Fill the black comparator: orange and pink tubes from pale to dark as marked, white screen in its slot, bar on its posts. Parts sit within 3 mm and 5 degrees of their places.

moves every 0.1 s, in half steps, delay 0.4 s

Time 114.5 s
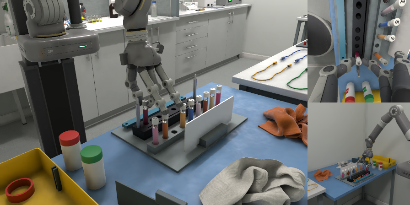C525 R491583421508599491571488430016t500479676i530608670m500518678r470608670e439443476

R557468530i500513490m500503500r500513490
R583482541500500500500i500511491r500511491
R593494547i500508493m500501500r500508493
R595498548500500498500
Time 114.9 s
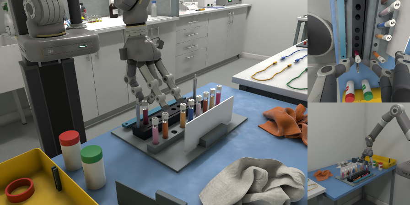C525 R491579421508599491570488430024t500475675i530610669m500522678r470610669e437441478

R597500548i500503497r500503497
R597500548
R597500548
R595500548498500498500
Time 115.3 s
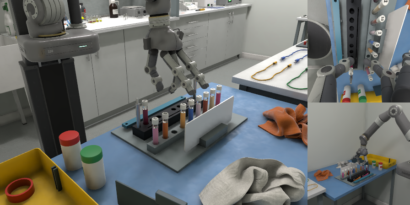C525 R510575431508599492571488430026t500474676i530622659m500524678r470622659e442443482

R595500548
R593502549
R588504544500500498500
R568510533
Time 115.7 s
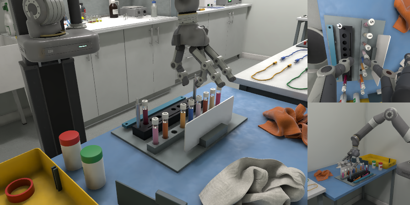C525 R531575441508599491570488430026t500474676i530624657m500524678r470624657e453449486

R541516520
R518516509
R507510503
R500504500500500498500
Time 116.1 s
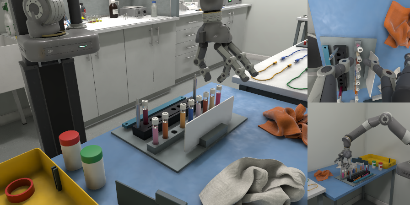C525 R551576451509599490570487430026t500474676i530624657m500524678r470624657e464458491

hold
hold
R500504500
R500518500
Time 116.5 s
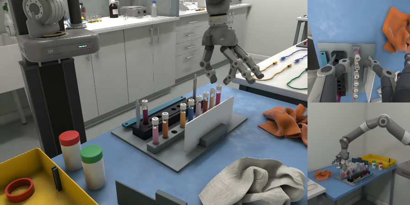C525 R555579453509599490570487430026t500474676i530624657m500524678r470624657e468462492

R498532498t500504500m500496500
R498530498
R500520500t500505500m500496500
Rt500505500m500496500
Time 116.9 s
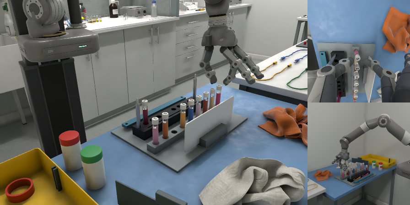C525 R555580453510599490570486430026t500474676i530624657m500524678r470624657e468462492

Rt500504500m500496500
R500492500t500501500m500499500
R500482500t500503499i500499501m500495498r500499501
R500468500t500506498i500495504m500489496r500495504
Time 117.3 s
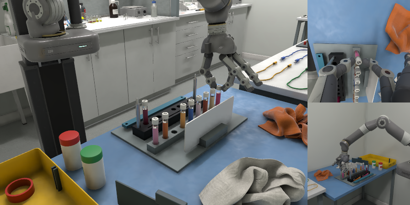C525 R555585453509599490570486430018t500479676i530624657m500520678r470624657e470465491

R496456501t500509496i500493506m500486494r500493506
R480452510i500492506m500487495r500492506
R459460518t500510496i500492506m500487495r500492506
R433476503i500492506r500492506
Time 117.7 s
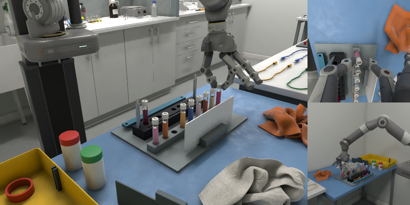C525 R555583453510599490570486430015t500480676i530624657m500518678r470624657e470464491

R418492478t500509497i500492505r500492505
R415500454i500492505r500492505
R421500440i500492505r500492505
R424500436i500492504r500492504
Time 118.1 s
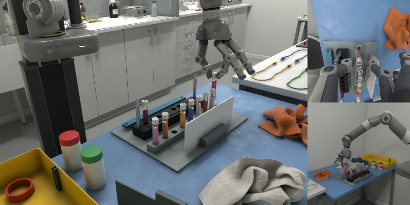C525 R550575455510599490570486430013t500481675i530616664m500517677r470616664e464457494

R424500436i500492504r500492504
R424500436i500493504r500493504
R424500436
R422500438i500496502r500496502e467486480
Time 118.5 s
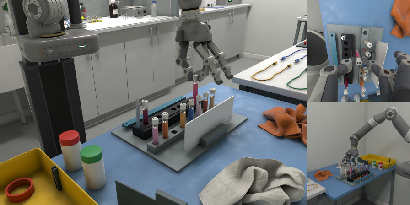C525 R531574445510599490570486430013t500481675i530605671m500517677r470605671e454448490

R422500444e468486484
R423502470
R429504494
R451508508
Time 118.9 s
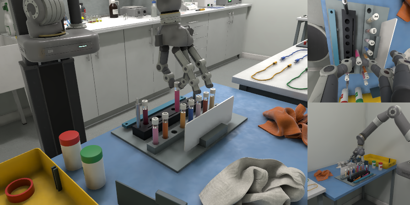C525 R514574431510599490570486430013t500481675i530597675m500517677r470597675e445444484

R473510509
R491510506
R498506502
hold
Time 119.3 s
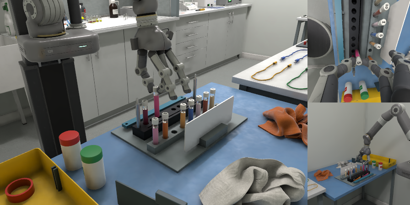C525 R498574426510599490570486430013t500481675i530595676m500517677r470595676e438440482

hold
hold
R502506498502500502500
R504512497503500504500
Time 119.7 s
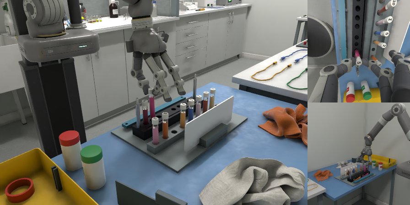C525 R496576427510599490570486430013t500481675i530595676m500517677r470595676e436439482

R504518497503500504500
R500520500
R498522500
R498524500t500507498m500490497
R500518500t500502499m500497499
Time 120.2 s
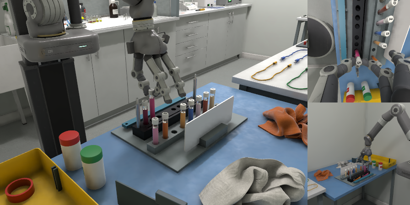C525 R496577426508599491570488430013t500481675i530595676m500517677r470595676e438441481

R500508500t500499500m500501500
Rt500498500m500502500
R500496500t500497500m500503500
R500480500t500496500m500504500
